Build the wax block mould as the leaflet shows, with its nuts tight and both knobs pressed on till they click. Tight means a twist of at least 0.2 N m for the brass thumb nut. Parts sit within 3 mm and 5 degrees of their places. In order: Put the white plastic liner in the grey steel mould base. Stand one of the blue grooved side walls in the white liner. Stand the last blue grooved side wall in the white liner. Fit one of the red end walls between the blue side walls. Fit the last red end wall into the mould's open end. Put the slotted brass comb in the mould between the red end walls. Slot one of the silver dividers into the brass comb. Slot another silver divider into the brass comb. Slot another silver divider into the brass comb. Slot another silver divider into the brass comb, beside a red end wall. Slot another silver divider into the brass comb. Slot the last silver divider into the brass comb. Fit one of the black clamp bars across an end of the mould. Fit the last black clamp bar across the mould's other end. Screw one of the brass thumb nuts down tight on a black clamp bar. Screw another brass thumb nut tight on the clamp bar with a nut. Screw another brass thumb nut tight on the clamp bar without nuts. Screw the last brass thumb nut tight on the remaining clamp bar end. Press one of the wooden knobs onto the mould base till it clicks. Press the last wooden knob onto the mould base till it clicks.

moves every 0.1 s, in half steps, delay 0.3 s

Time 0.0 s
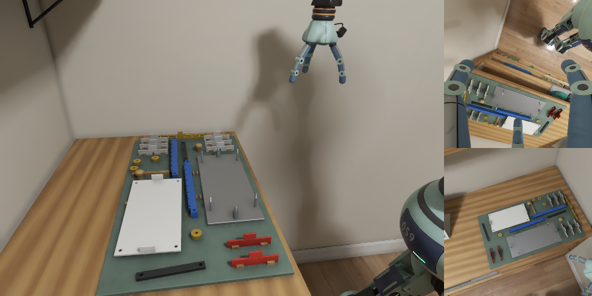C528 R569547466500600501503501400142t500418647i571541647m429541647e624464401

hold
R500492500
R498478501e500478500
R498466501501500502500e501458502
R496464499e501450504
R497482499499500498500e499468504
Re499488503
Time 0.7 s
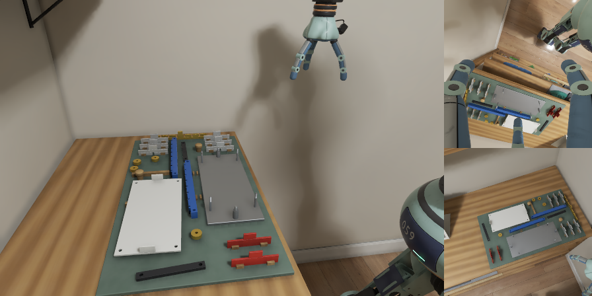C528 R569543466499600501503501400142t500418647i571541647m429541647e624463401

R506502500
R506500500
hold
hold
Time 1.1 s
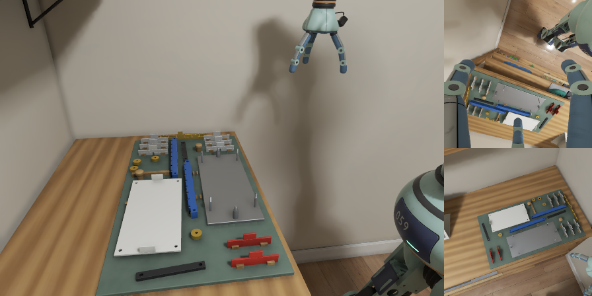C528 R568540466500600501503501400142t500418647i571541647m429541647e624455401

R489500487500496500500
R480500471500490500500
R467498452500484500500
R458498436500480500500
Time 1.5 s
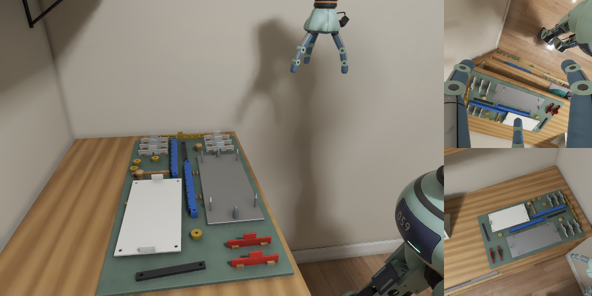C528 R568540465499600501504501400142t500418647i571541647m429541647e624456401

R451500428500478500500
R454500431500478500500
R463500447500482500500
R475500464498488501500
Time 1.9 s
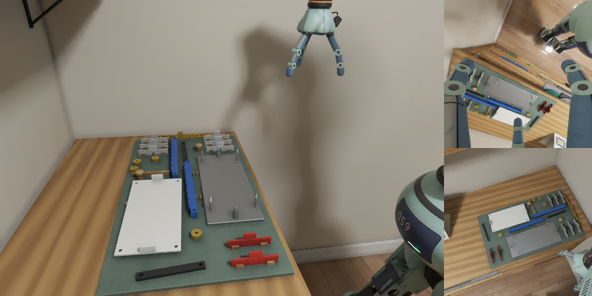C528 R561540454500600501516501401142t500418647i571541647m429541647e624455398

R487500481498494501500
hold
hold
hold
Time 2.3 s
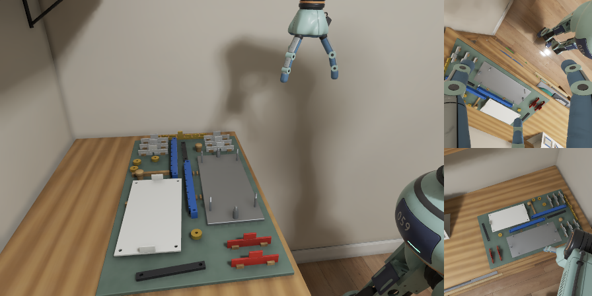C528 R553540443500600501528501404142t500418647i571541647m429541647e623455396

B501499500
B502496501
B505491503
B508485505
B511480506
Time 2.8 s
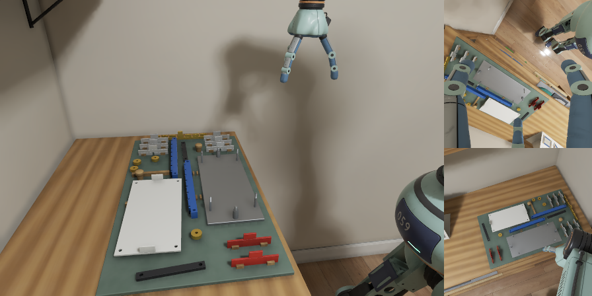C528 R553540443500600501528501404142t500418647i571541647m429541647e623455396

B513477507
B515474508
B517470509
B518467510
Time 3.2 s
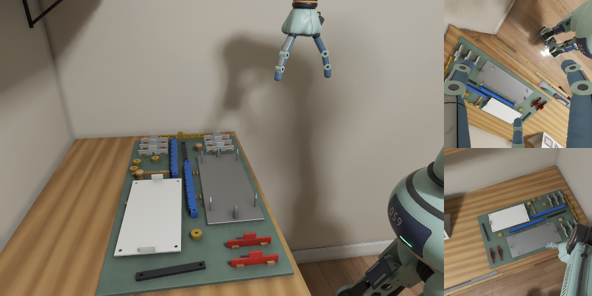C528 R548540449500600501529501404142t500418647i571541647m429541647e618455404

B520465510
B521464510
B520464511
B520464511
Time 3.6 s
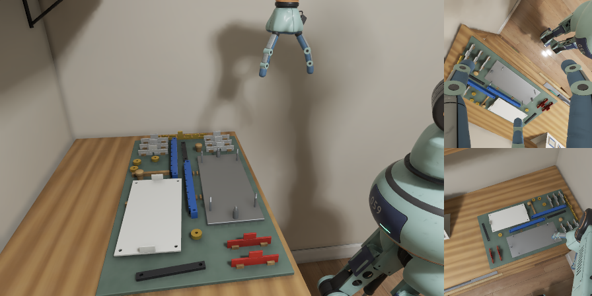C528 R538540459500600501532501405142t500418647i571541647m429541647e609455417

B520465511
B519466510
B518468510
B517471509
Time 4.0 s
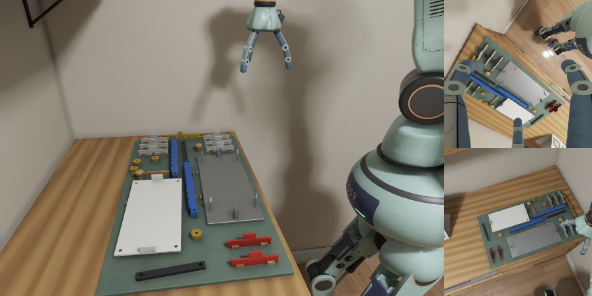C528 R528540470500600501535501406142t500418647i571541647m429541647e601455428

B515473508
B512477507
B510482506
B508487504
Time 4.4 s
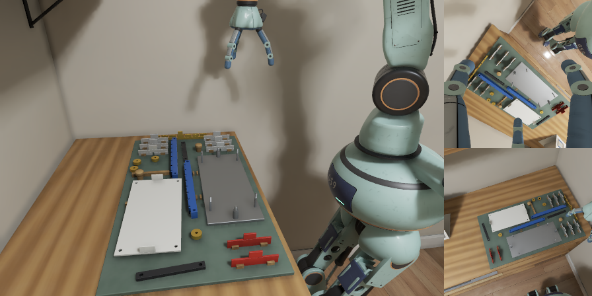C528 R516540482500600501538501407142t500418647i571541647m429541647e590455443

B505491502
hold
hold
hold
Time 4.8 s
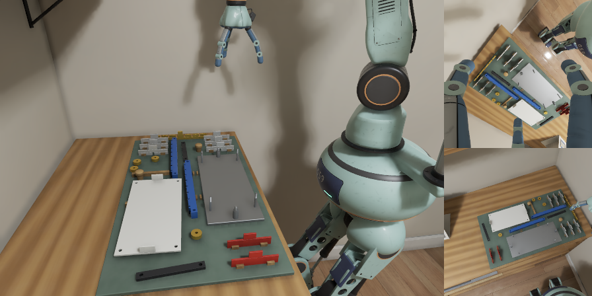C528 R510540487500600501539501408142t500418647i571541647m429541647e586455448

hold
hold
hold
hold
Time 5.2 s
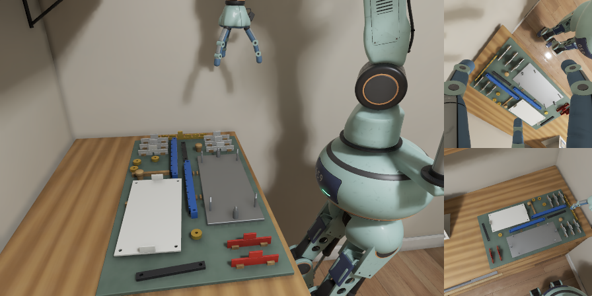C528 R510540487500600501539501408142t500418647i571541647m429541647e585455449

hold
R495506493498512500500t500509500i492495500m508495500
R485512485496526499500t500512500i490494500m510494500
R476522472493542497500t500511500i491495500m509495500
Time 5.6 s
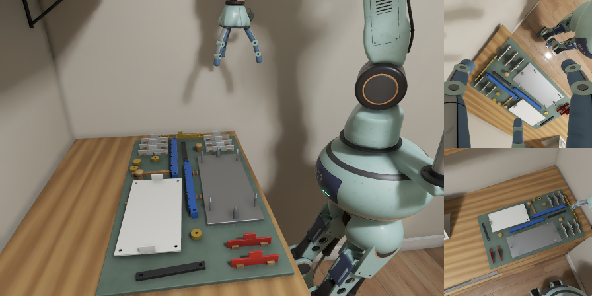C528 R510540487500600501539501408142t500418647i571541647m429541647e585455449

R468530464491558496500t500508499i491495499m509495499
R461534457489572494500t500506500i491495500m509495500
R456538452486580493500t500505500i491495500m509495500
R455540450486580491500t500506500i490494500m510494500
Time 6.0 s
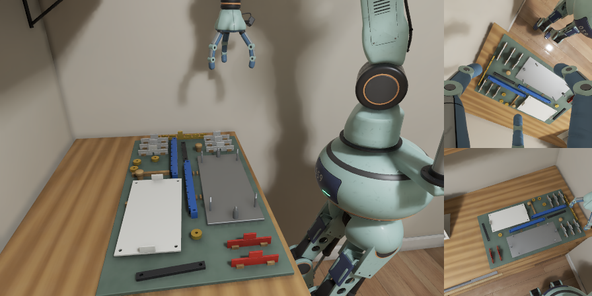C528 R506543483501600497516497401122t500431647i560535647m440535647e582456449

R457540449488580490500t500507500i490494500m510494500
R457540449489582486500t500508500i490494500m510494500
R457538449487582484500t500508500i490494500m510494500
R455540450488580482500t500508500i490494500m510494500
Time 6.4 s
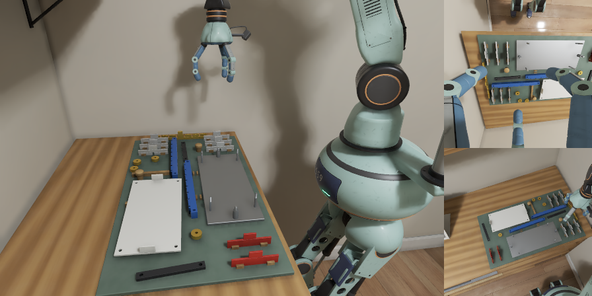C528 R495553470502599486450489414095t500440647i547527647m453527647e571460452

R456540452488580480500t500508500i489494500m511494500
R455540450487580478500t500509500i489494500m511494500
R455540450489578476500t500512500i489494500m511494500
R455540450491578473500t500512500i490494500m510494500
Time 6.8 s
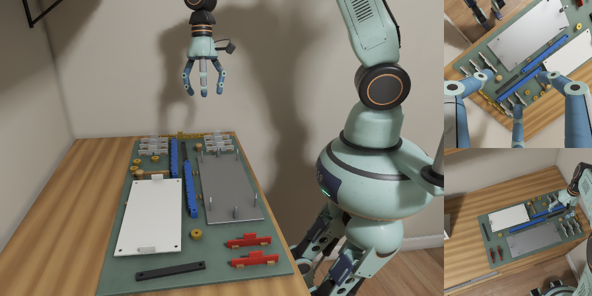C528 R485562459504597475408493461070t500450647i535520647m465520647e560466453

R455540450490578471500t500512500i495497500m505497500
R456540452490578471500t500512500i496498500m504498500
R455540450490578469500t500504500i497499499m503499499
R455540450489576465500t500506498i489494496m510494496
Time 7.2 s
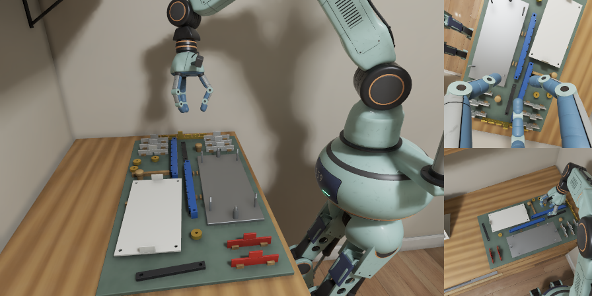C528 R477569449505594466401510511045t500463647i524514647m476514647e551472453

R456542452491574463500t500505500i499499500m501499500
R458546451491572463500t500506498i495497498m505497498
R460550453491568463500t500502501i504502502m496502502
R466552462494554469500
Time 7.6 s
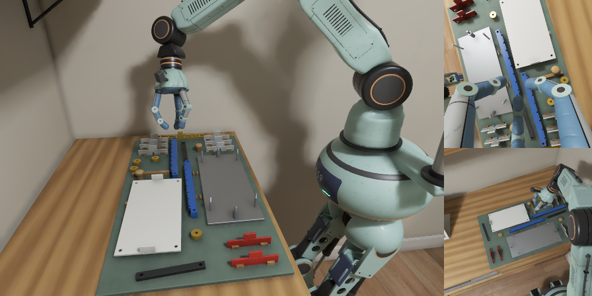C528 R467578437506590456429535561028t500472646i517510645m483510645e541481452

R474550473495540476500t500500501
R482548481495530485500i502501500
R489548488498520490500
R494546491499512494500
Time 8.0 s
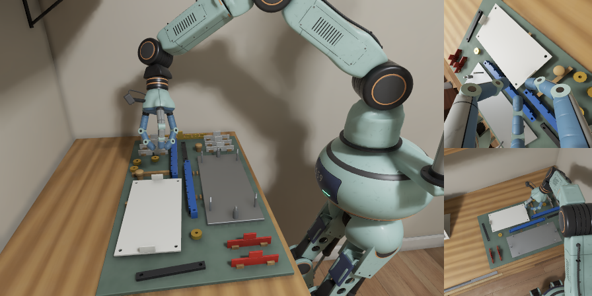C528 R459589428507585448474552582030t500476647i519511647m480511647e531492450

R497542495499506496500
R498530498
R498516500
hold
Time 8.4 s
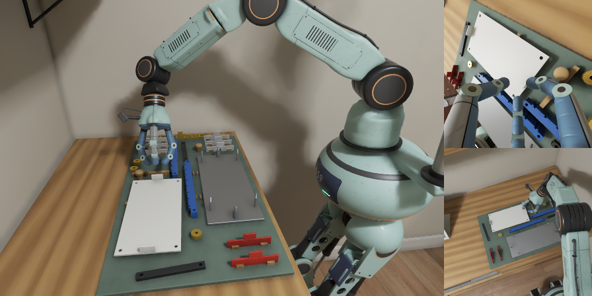C528 R457599425507584446489555583031t500476647i520512646m480512647e526500450

hold
hold
R500516500500502502500
R502530500
R502536500
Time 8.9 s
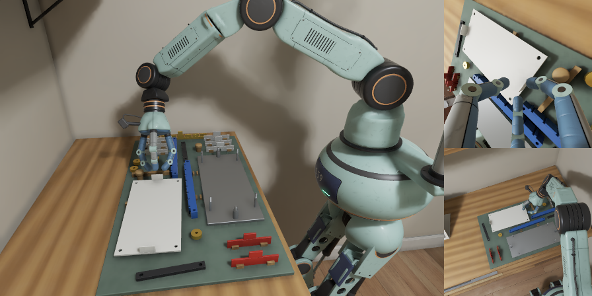C528 R456603425506584446490555583031t500476647i521512646m480512647e525503450

R500532500
R500522500
R500512500
hold
